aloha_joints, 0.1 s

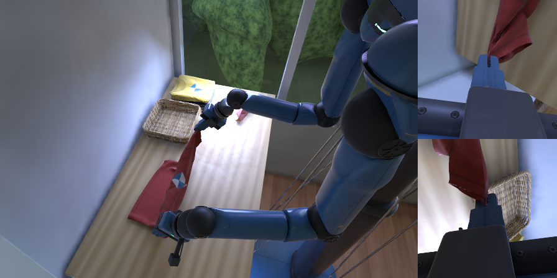R joints -8 -10 109 2 -60 -87, 509 -149 203, 62 12 -78, 78 5 63, 4. L joints 20 -12 111 16 -64 -111, 486 301 203, 63 -4 -78, -78 -4 -63, 2. Torso joints 842. Base. Camera 256 602 1036, 18 -64 -75, -95 -30 3
[0.344, -0.202, 1.932, 0.284, -1.110, -1.935, 0.03, -0.140, -0.171, 1.903, 0.032, -1.052, -1.523, 0.04, 0.842, 0.000, 0.000, 0.000]

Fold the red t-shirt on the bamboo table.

[0.345, -0.233, 1.913, 0.249, -1.126, -1.926, 0.02, -0.156, -0.198, 1.882, 0.008, -1.078, -1.495, 0.00, 0.842, 0.000, 0.000, 0.000]
